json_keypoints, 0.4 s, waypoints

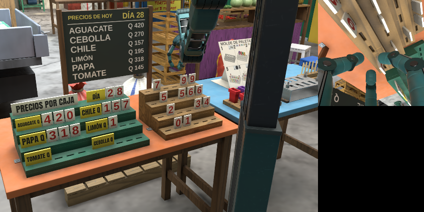R 216 -495 262, 19 17 -97, 32 92 23, 27, tips 0 -22 153, 19 11 152, -19 11 152. Base. Camera 60 1063 709, 14 -91 -39, -99 -16 2
{"arm": {"points": [193.3, -515.3, 378.3, 208.7, -516.5, 257.0, 224.2, -472.9, 267.8], "thumb": [0.0, -22.1, 152.6], "index": [19.4, 11.2, 152.1], "middle": [-18.8, 10.8, 152.4]}, "base": [0.0, 0.0, 0.000]}

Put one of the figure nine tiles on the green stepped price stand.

{"arm": {"points": [164.4, -556.6, 337.7, 180.4, -558.7, 216.5, 195.8, -514.9, 227.1], "thumb": [0.0, -21.9, 152.1], "index": [19.4, 11.0, 152.1], "middle": [-18.4, 11.2, 152.4]}, "base": [0.0, 0.1, -0.001]}
